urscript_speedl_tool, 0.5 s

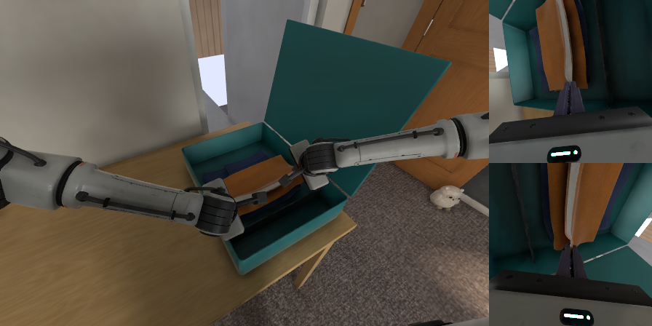R 179 497 467, 5 79 61, -41 -54 74, 3. L -44 505 335, 2 80 60, 42 53 -74, 4. Base. Head -11 45. Camera 1342, 0 70 71, 100 0 0

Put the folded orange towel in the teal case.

speedl(in_tool([0.000, -0.004, 0.001, -0.02, 0.00, 0.01]), a=5) # right
rq_move(190) # right
speedl(in_tool([-0.001, 0.005, 0.001, 0.01, 0.00, 0.00]), a=5) # left
rq_move(192) # left
set_base([0.000, 0.000, 0.000])
set_head([0.00, 0.00])
